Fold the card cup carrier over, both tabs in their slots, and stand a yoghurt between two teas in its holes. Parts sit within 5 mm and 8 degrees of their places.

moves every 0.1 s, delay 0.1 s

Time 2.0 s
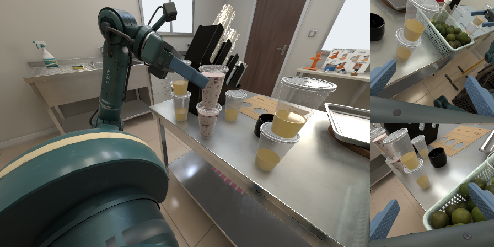C533 R612529254481540590598514515110e609574172 L511521322585547476486476404110e435565341 E552533

R500482500e500482500 L500482500e500482500
R500478500e501478501 L500477500e499477500
R500473500e502475502 L500473500e497472501
R500476500e502477501 L500476500e498475500
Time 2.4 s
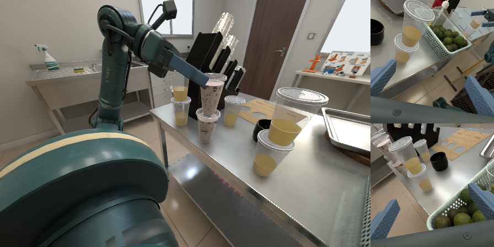C533 R612528254481540590598514515110e609574172 L511520322585547476486476404110e435564342 E552533

R500481500e500481499 L500481500e500482500
R500482500e499482499 L500482500e501483500
R500480500e500481500 L500481500e500481500
R500481500e500481500 L500481500e500481500
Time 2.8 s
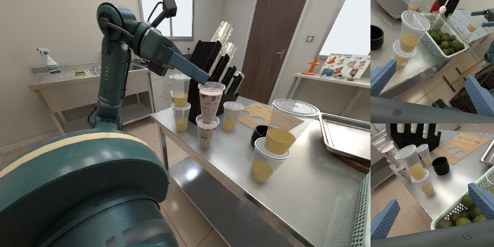C533 R612527254481540590598514515110e609572173 L511520322585547476486476404110e434562342 E552533

R500481500e500481500 L500480500e500481500
R500481500e499481500 L500481500e501481500
R500479500e500479500 L500479500e500479500
R500480500e500480499 L500480500e500481500
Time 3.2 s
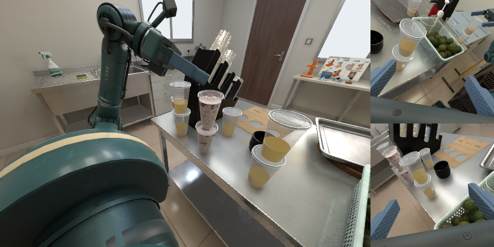C533 R612527254481540590598514515110e609573173 L511520322585547476486476404110e434563342 E552533

R500481500e500481499 L500481500e500482500
R500481500e500481500 L500482500e500482500
R500481500e500482500 L500481500e500481500
R500481500e500482500 L500481500e500481500
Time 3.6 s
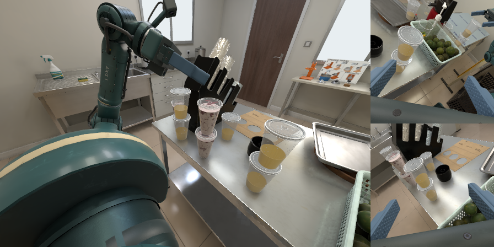C533 R612527254481540590598514515110e609572172 L511520322585547476486476404110e434562342 E552533

R500482500e500482500 L500482500e500482500
R500482500e500482500 L500482500e500482500
R500482500e499482500 L500482500e500482500
R500484500e498484499 L500484500e502486499
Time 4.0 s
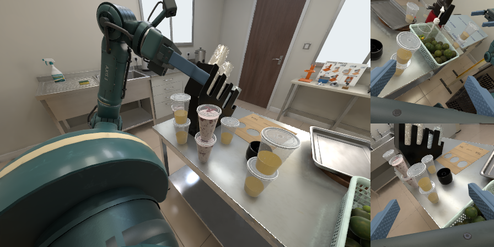C533 R612527254481540590598514515110e609572172 L511520322585547476486476404110e434562342 E552533

R500490500e497488498 L500490500e504492499
R500496500 L500495500
hold
R500499500
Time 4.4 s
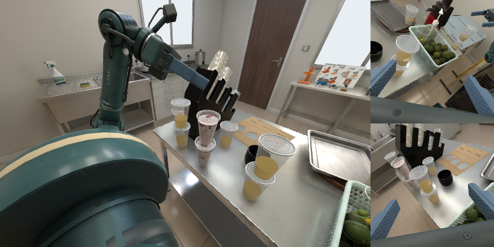C533 R612529254481540590598514515110e608574172 L511522322585547476486476404110e435564341 E552533

hold
hold
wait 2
B500502500
B500503501
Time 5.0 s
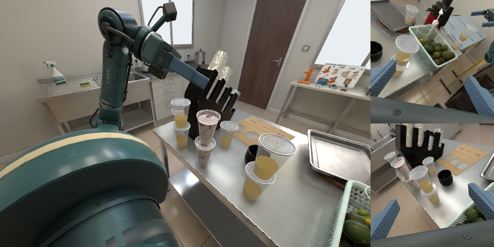C533 R612529254481540590598514515110e608574172 L511522322585547476486476404110e435564342 E552533

B500504501
B500506501
L500500500 B501507501
B501509502
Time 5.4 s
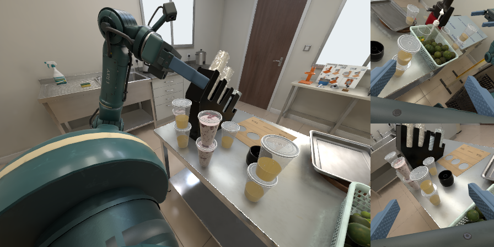C533 R612529254481540590598514515110e609574172 L511522322585547476486476404110e435564341 E552533

B500510503
B500511503
B501512502
B501514503
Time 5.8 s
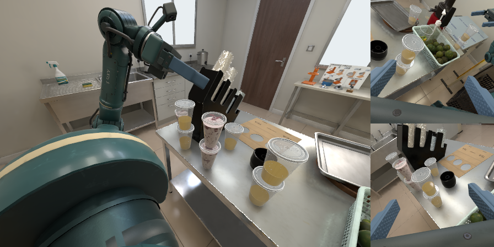C533 R612529254481540590598514515110e609574172 L511522322585547476486476404110e435564342 E552533

B501515503
B501517504
B501518504
B500519504
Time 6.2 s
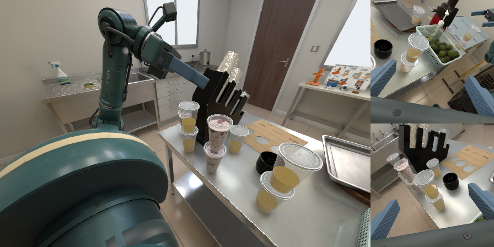C533 R612529254481540590598514515110e609574171 L511522322585547476486476404110e436564341 E552533

B500520504
B501521505
B501522505
B501524505
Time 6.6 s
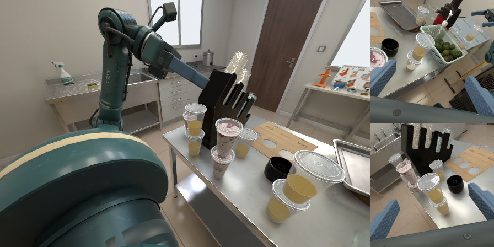C533 R612529254481540590598514515110e609574171 L511522322585547476486476404110e436564341 E552533

L500500500 B501525505
B502526505
B502527506
B501528506
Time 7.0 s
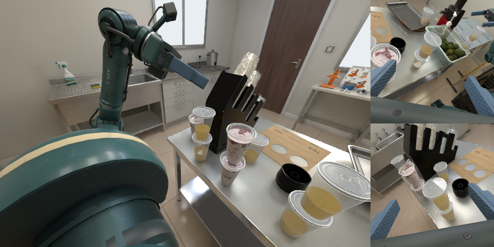C533 R612529254481540590598514515110e609574171 L511522322585547476486476404110e436564340 E552533

B501529506
B501530507
B501531507
B501532507
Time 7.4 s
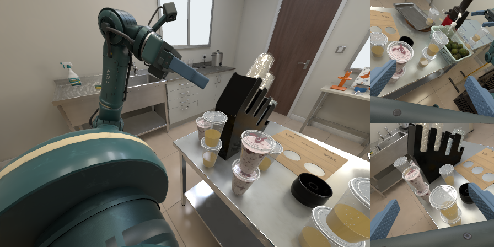C533 R612529254481540590598514515110e609574170 L511522322585547476486476404110e436564340 E552533

B502532507
B502533507
B501534507
B501535507
